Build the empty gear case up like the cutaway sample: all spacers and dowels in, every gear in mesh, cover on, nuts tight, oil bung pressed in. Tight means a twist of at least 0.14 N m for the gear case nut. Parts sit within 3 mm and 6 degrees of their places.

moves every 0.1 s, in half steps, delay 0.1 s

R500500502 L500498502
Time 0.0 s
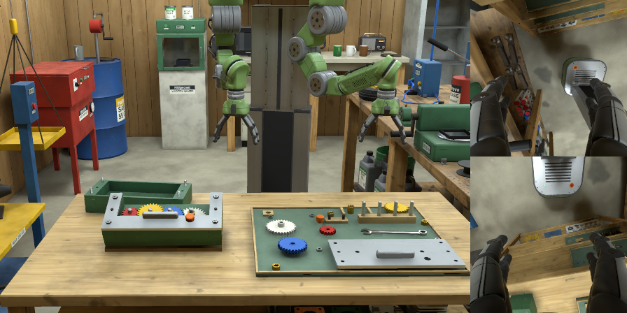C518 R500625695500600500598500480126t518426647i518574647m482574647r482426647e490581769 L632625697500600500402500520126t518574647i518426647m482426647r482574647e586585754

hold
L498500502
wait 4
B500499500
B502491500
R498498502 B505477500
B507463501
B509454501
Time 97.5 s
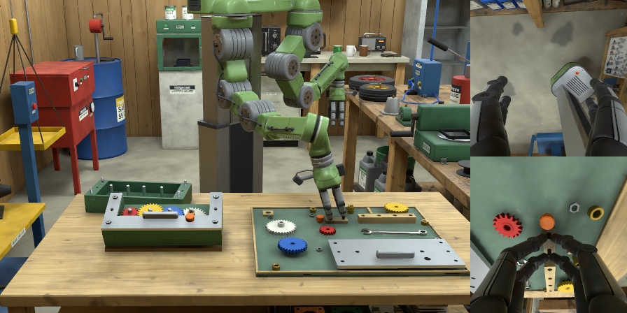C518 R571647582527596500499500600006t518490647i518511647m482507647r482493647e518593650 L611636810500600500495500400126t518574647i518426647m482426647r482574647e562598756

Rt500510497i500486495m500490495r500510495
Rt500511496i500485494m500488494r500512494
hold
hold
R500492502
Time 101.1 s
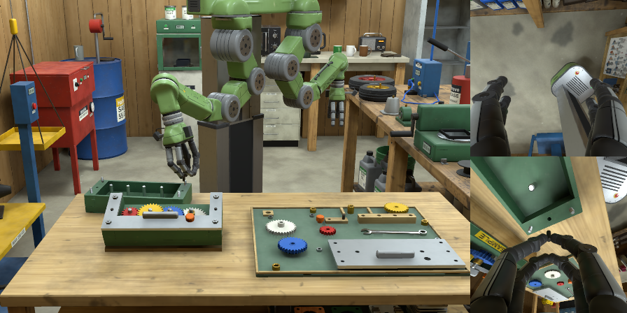C518 R463626609524596485553500585003t518492647i518510647m482506646r482494646e489592678 L610636810500600500495500400126t518574647i518426647m482426647r482574647e562598756

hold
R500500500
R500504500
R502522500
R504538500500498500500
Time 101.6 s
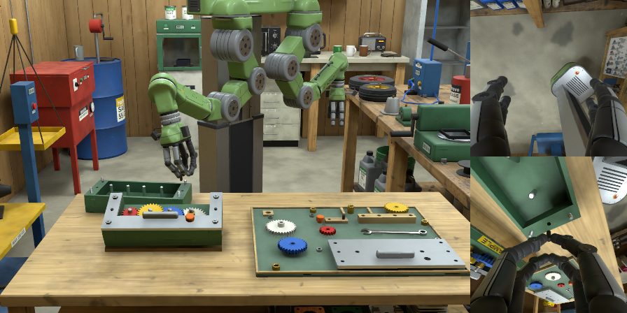C518 R463627609524596486553500585003t518492647i518510647m482506646r482494646e489593677 L610636810500600500495500400126t518574647i518426647m482426647r482574647e562598756

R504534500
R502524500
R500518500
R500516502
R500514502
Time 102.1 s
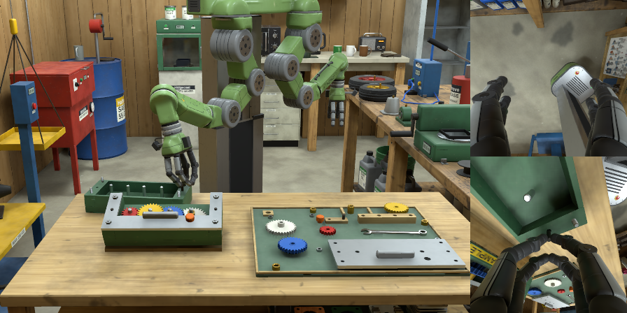C518 R463635608524596486552499585003t518492647i518510647m482506646r482494646e489598678 L610636810500600500495500400126t518574647i518426647m482426647r482574647e562598756

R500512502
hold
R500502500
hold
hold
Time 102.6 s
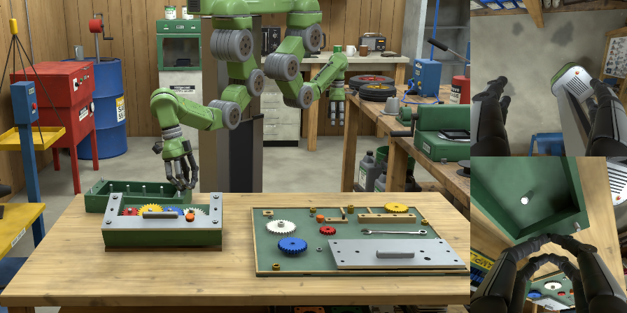C518 R463637609524596486552500585003t518492647i518510647m482506646r482494646e490599678 L610636810500600500495500400126t518574647i518426647m482426647r482574647e562598756

R500500500t500505498i500492497m500495498r500506498
R500498500t500501500i500499500m500499500r500501500
Rt500499500i500501500m500501500r500499500
Rt500498500i500502500m500502500r500498500
Rt500498499i500502499m500502499r500498499
R500496500t500498500i500503500m500503500r500497500
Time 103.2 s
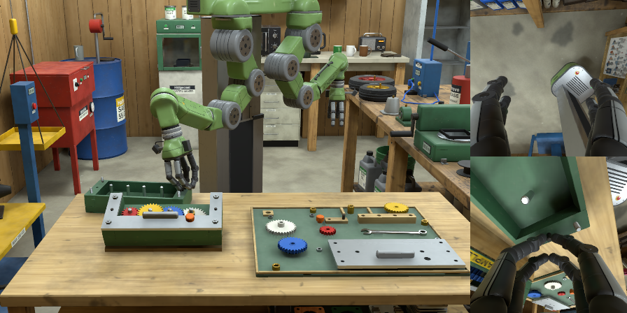C518 R463637608524596486552500585007t518489647i518512647m482508646r482492646e490599678 L610636810500600500495500400126t518574647i518426647m482426647r482574647e562598756

R505474493500502500500t500494499i500506499m500508500r500492500
R512452481t500494500i500504500
R527446453500506502500t500496500m500506501
R542450427502510504500r500497501
R551454416502512504500
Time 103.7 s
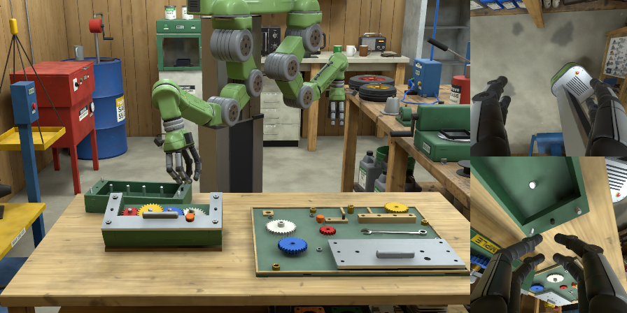C518 R467627601522596485555500583018t518483647i518517647m482516646r482484646e488594671 L610636811500600500495500400126t518574647i518426647m482426647r482574647e562598756

R557454415502512502500m500501500
R561458419502512502500e505472435
R566462422500512504500e511470438
R577474429500514504500e520476447 Le500502500
R588488440500516504500e529484454
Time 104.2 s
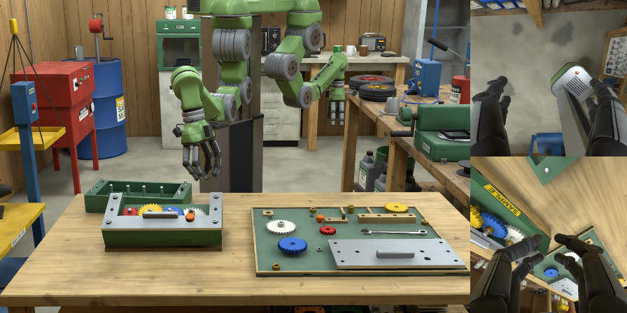C518 R482617580518598487563499578018t518483647i518517647m482517647r482483647e488588656 L610636810500600500495500400126t518574647i518426647m482426647r482574647e562598756

R597500453500516504500e536496464
R603508466500516504500e539504472
R604516476502516504500
R605520482502516502500
R608524490502516502500
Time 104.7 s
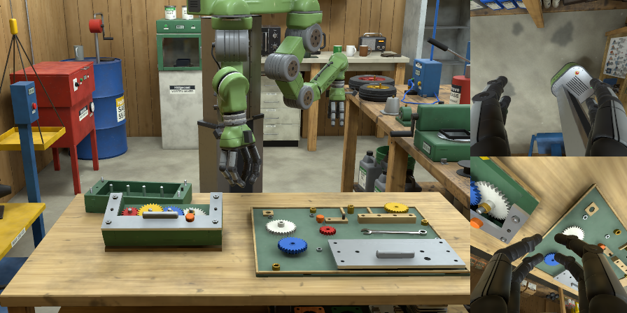C518 R508618567511599488574500567018t518483647i518517647m482517647r482483647e498586646 L610636810500600500495500400126t518574647i518426647m482426647r482574647e562599756

R606526496502516504500
R605528502502518504500
R606528508504518502500
R604530517504516502500
R603530521502516502500
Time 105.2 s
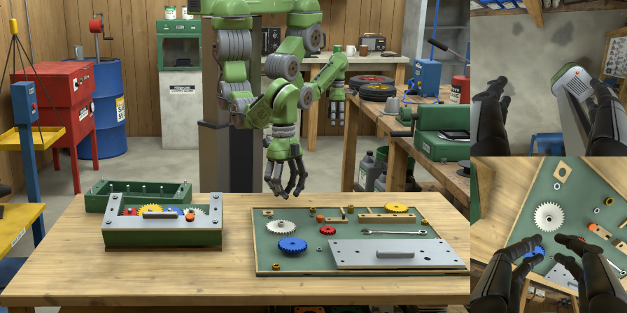C518 R540626566506599491585500553018t518483647i518517647m482517647r482483647e515589641 L611636810500600500495500400126t518574647i518426647m482426647r482574647e562599756

R602530527504516502500
R600530531504516502500
R599530535504514500500
R593530538504514500500
R574524534502512500500
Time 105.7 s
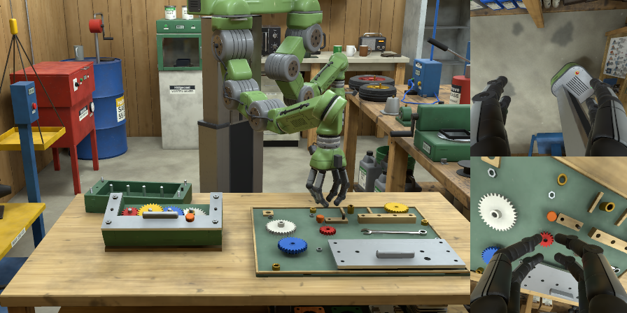C518 R566634573502600495591500542018t518483647i518517647m482517647r482483647e526590640 L611636810500600500495500400126t518574647i518426647m482426647r482574647e562599756

R555518526502508500500
R528508515
R507502505
R498498502
hold
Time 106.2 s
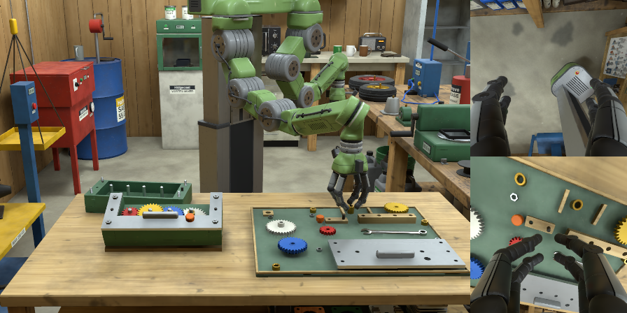C518 R579638578501600496594500535018t518483647i518517647m482517647r482483647e532590641 L611636810500600500495500400126t518574647i518426647m482426647r482574647e562599756

R498502500
R500518502
R500532502
R498536502
R498530500t500503500i500497500m500497500r500503500
